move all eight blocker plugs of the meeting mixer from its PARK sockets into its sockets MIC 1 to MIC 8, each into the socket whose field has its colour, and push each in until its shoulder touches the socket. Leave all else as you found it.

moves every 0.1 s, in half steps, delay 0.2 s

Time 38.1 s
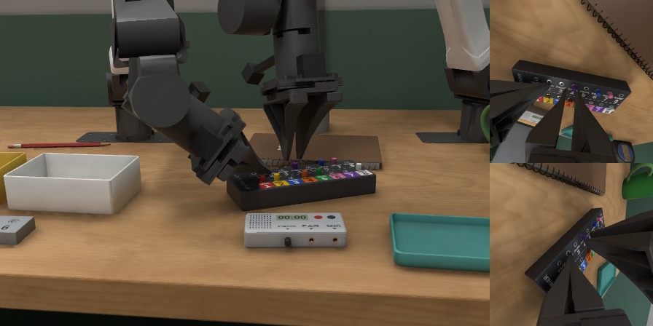C518 R511562423577563510563422505000 L517558428503597478593505536015

hold
L512518507502498493485
hold
L510518506
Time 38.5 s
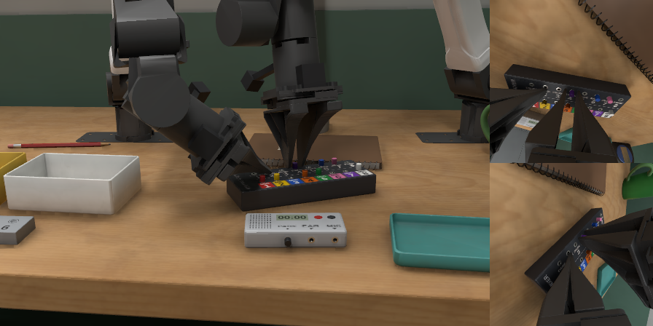C518 R511562423577563510563422505000 L518560428505598479593503537015

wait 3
L502490499498500501500
L492464492493500506500
L483436484489500513500
L478414479484500519500
L481412482486500516500
L488418485489500513500
L508430481490504515500
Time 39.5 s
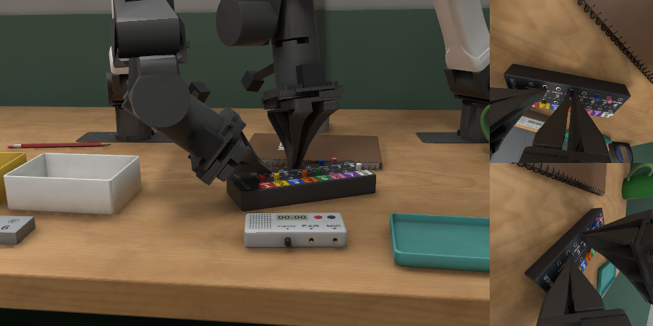C518 R511562423577563510563422505000 L518560428505598479593503537006

L533448477491508515500
L567472478493506512500
L595498483497504505500
L587508492
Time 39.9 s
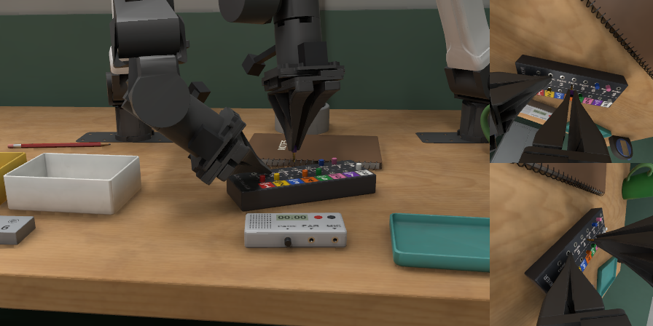C518 R511562423577563510563422505000 L518553426501597476593508536006

L559506497499504502500
L528508497501504502500
L511518495502504499500
L503524497504502499500
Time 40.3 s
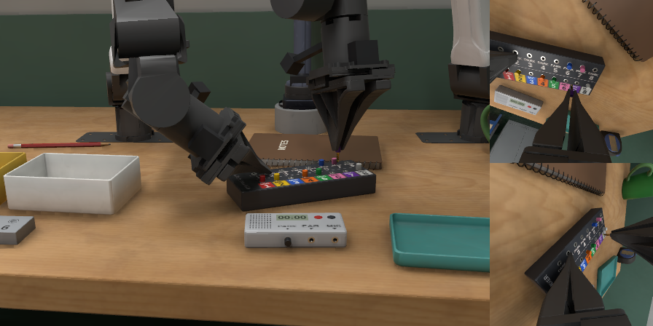C518 R511562423577563510563422505000 L533554425503597477593506537006

L502528499505502497500
L504528501
hold
hold
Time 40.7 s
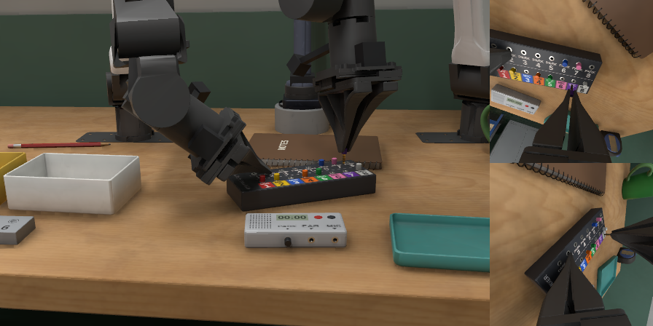C518 R511562423577563510563422505000 L534555424502597477593507537006

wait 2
L506514498501502496500
L507512494500504494500
L509512494500504492500
L507514494
L507520496502502491500
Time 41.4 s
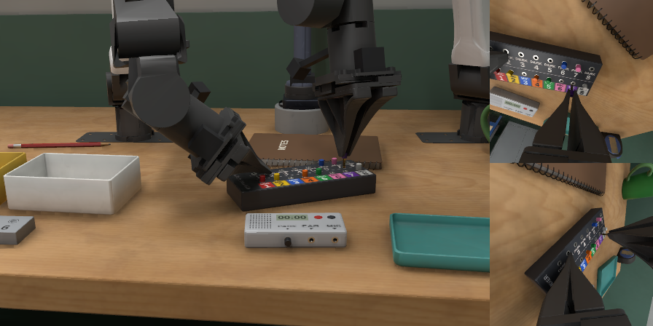C518 R511562423577563510563422505000 L534556424503597477593506536006

L508524498504502491500
L509536504506502492500
L512546513511502493500
L518556522514502490500
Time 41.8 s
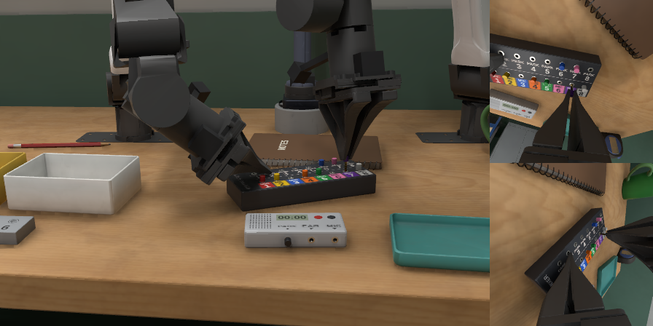C518 R511562423577563510563422505000 L534557424505597478593504536006

L527566530517502487500
L528568534
L530562534
hold
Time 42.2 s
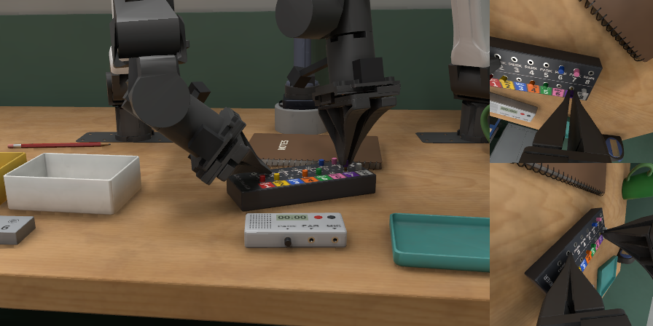C518 R511562423577563510563422505000 L534559424505598478593503536006

hold
L529550532519502485500
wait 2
L515530517510500491500
L502512506503500497510
L499508502
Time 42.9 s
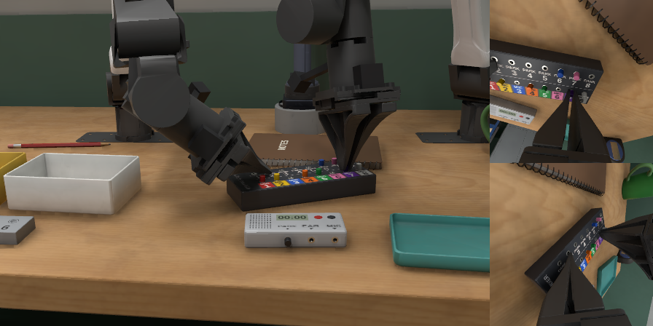C518 R511562423577563510563422505000 L534561424504597478593504535006

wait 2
L493504498501500502500
L490480492496500507500
L486456493491500513500
L483454513491496513500
L479458537490494511500
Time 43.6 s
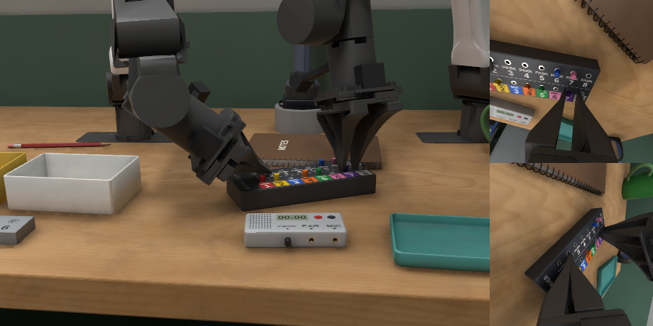C518 R511562423577563510562422505000 L535560424505597478593503535016

L481470546494494508500
L491494550500496500500
L504522540506496492500
L513540527509494487500
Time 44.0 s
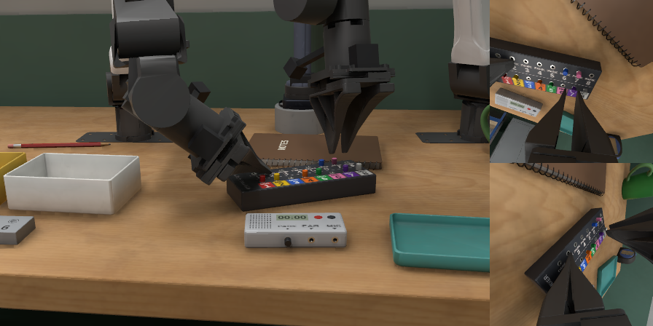C518 R511562423577563510562422505000 L531555428500597474593509535016

L516542521509496485500
L516544514509496485500
hold
L513528511
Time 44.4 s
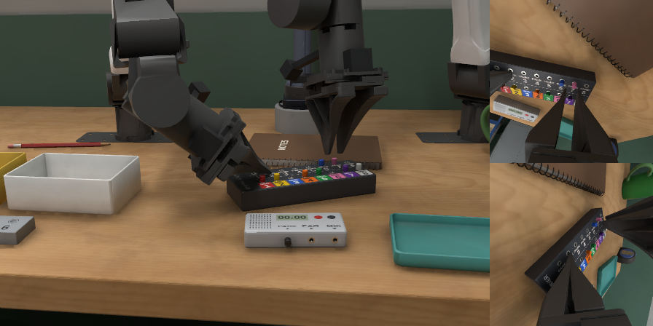C518 R511562423577563510562422505000 L531558431502597477593506536016

hold
hold
L510516508504500493484
hold
hold
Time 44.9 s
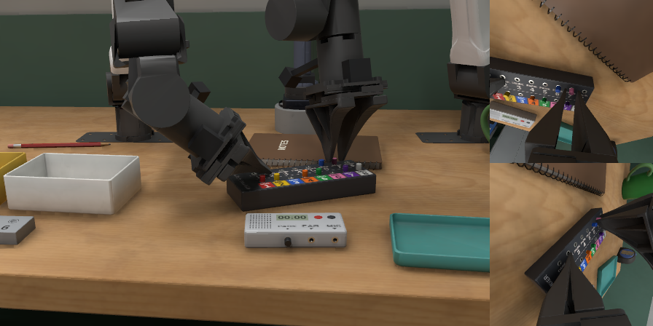C518 R511562423577563510562422505000 L532560432505597478593504537016

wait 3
L501492498498500499500
L491470490493500506500
L481446482489500511500
L474426478484500517500
L476422481485500514500
L480426480489500511500
